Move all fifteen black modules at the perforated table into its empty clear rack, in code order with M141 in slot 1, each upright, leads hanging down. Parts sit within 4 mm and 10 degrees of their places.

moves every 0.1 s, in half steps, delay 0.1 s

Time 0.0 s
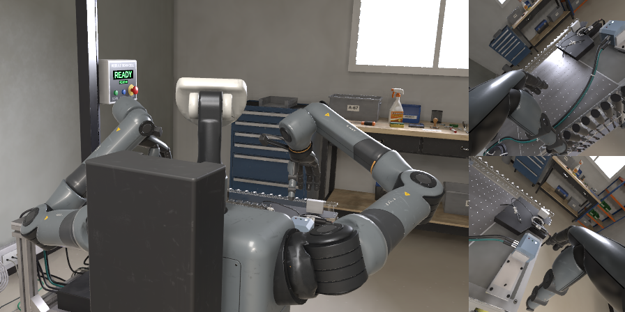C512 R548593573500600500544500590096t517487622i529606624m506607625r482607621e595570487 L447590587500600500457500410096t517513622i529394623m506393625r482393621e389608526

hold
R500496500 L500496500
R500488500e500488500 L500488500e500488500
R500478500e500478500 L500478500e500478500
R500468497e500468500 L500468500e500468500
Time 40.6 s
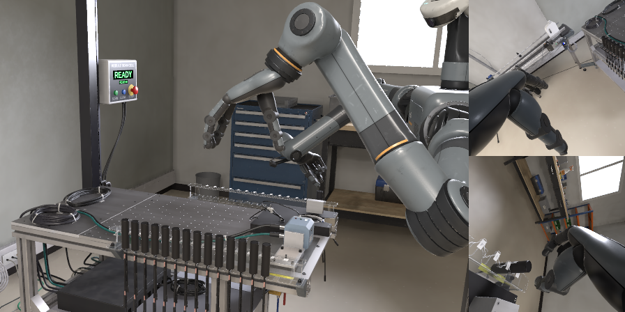C512 R582617687555582484546486587025t516518623i526575625m506544575r487540566e621532659 L506539459500600500598500478096t517513622i529394623m506393625r482393621e579557416

Rt501497501i500505501m500500505
Rt500487502i501512502m500505522
Rt500478500i502523500m500527542
Rt500475497i502522498m500552542
Rt501482497m500551524
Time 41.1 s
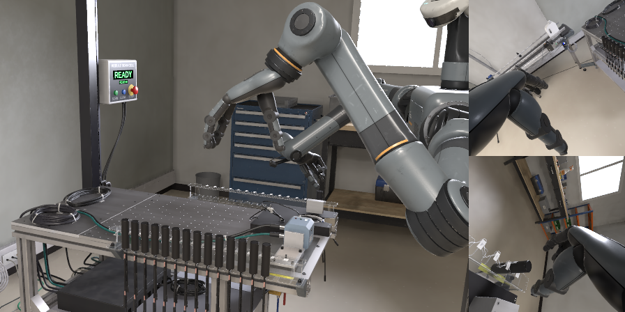C512 R583617687555582484546486587070t516497624i528598626m506570619r487541566e621532659 L506539459500600500598500478096t517513622i529394623m506393625r482393621e579557416

Ri501509498m500536506
Rm500517500
hold
R498498499499498502500t500502501i499493502m500497500
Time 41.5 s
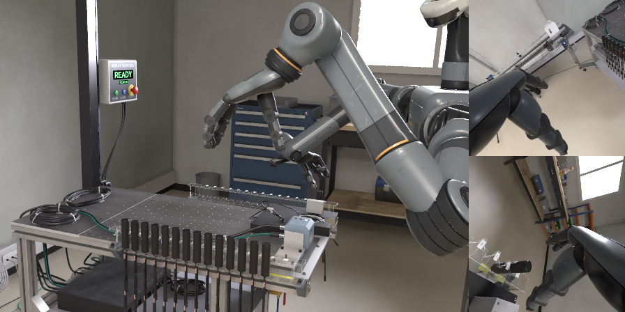C512 R583617687555582484546486587096t517487622i529607623m506606625r487541566e621532659 L506539459500600500598500478096t517513622i529394623m506393625r482393621e579557416

R492496491493494502500t500508502i499487502m500490500
R485492481487488500500t500511502i499486501m500489500
R474486465479480501500t500513501i499490500m500489500
R462480451468472503500i499491499m500489499e501478498
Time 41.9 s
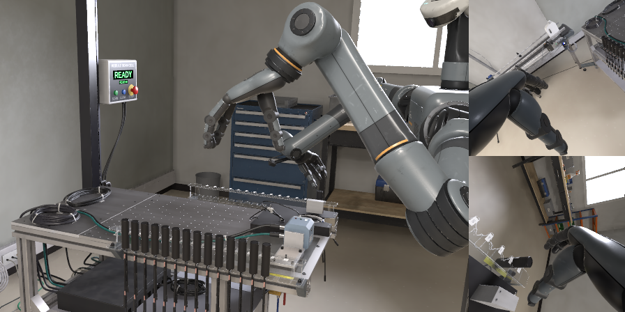C512 R579615683556581482538495592078t517498625i528591625m506594625r487541566e622531659 L506538459500600500598500478096t517513622i529394623m506393625r482393621e579557416

R450476437458462506500i500497500m500489500
R441474422452454506500t499505499i500496500m500495500
R440474414452450506500t499499500i500499500m500499500
R442476415454450508500t500503500i500495499m500498499r500500499
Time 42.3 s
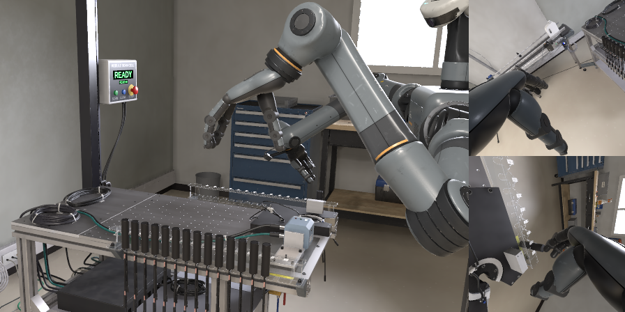C512 R566608664561575476500531595064t517504624i527585625m506585625r487541566e621527659 L506539459500600500598500478096t517513622i529394623m506393625r482393621e579557416

R444480412454448508500t500500499i500499500m500498500r500500501
R444482409456446509500t500502499i500499500r500500501
R445486407457444510500t500504499
R448488407460444510500t500504500i500498500m500498500e476496495
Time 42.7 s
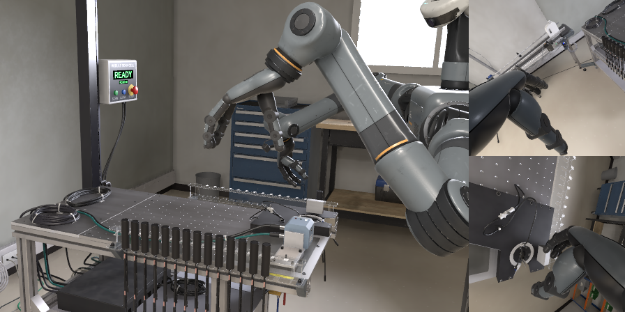C512 R555605647566572478465555576060t517507623i527583625m506583625r487541567e618527658 L506538459500600500598500478096t517513622i529394623m506393625r482393621e579557416

R450490404463442512500t500510500i500495500m500495499r500500497
R453494404463442515500t500502501i500501500m500501500r500500499
R457498402463442515500i500502500m500502500
R459500403467440517500r500500501
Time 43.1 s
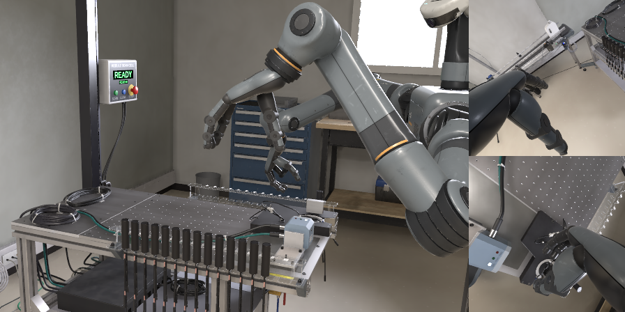C512 R545603626566574489433565536054t517511624i527583625m506582624r487541566e612528657 L506539459500600500598500478096t517513622i529394623m506393625r482393621e579557416

R461504400468440519500t500499500r500500501
R464506399470440520500
R467510399473440522500e470514490
R469512399473440525500
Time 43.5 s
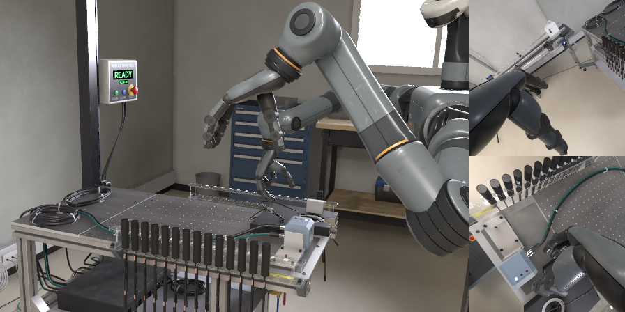C512 R536605602555584503418554481056t517510624i527583625m506583624r487541567e605531655 L506539459500600500598500478096t517513622i529394623m506393625r482393621e579557416

R474514399475440526500
R477520399477440527500
R478522400477440530500
R481526400476440532500
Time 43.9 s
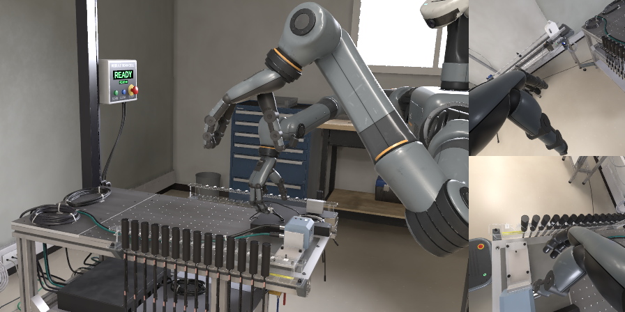C512 R530608582536593509426534442056t517510624i527583625m506583624r487541567e597538651 L506538459500600500598500478096t517513622i529394623m506393625r482393621e579557416

R484528402477442533500
R488530407482446534500e474538478
R489530419483454532500e475536476
R494528432485460526500e482532481
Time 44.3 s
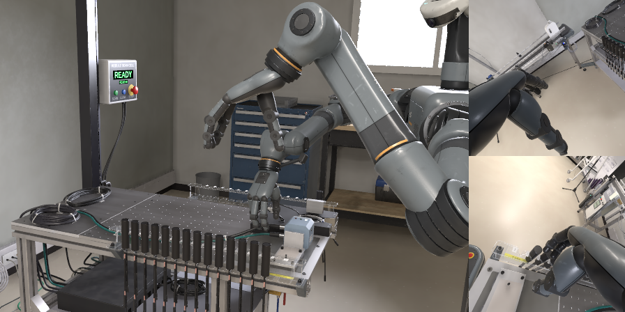C512 R526614562509600505451508413056t517510624i527583625m506583624r487541567e591547647 L506538459500600500598500478096t517513622i529394623m506393625r482393621e579556416

R496520452490472520500
R497514470493482515500
R500508487
R501502496499498502500
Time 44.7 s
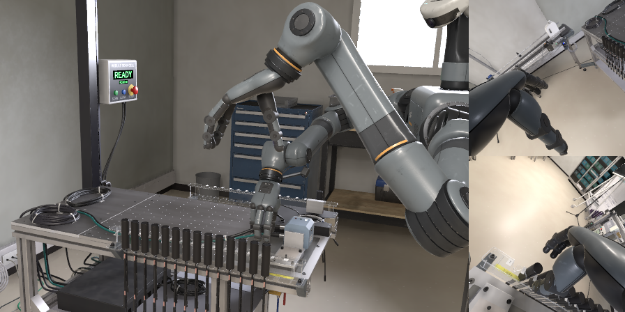C512 R525617554497600500465499406056t517510624i527583625m506583624r487541567e590550644 L506539459500600500598500478096t517513622i529394623m506393625r482393621e579557416

hold
hold
R498512499t500502500i500497500m500497500
R498524499t500508500i499492500m500492500
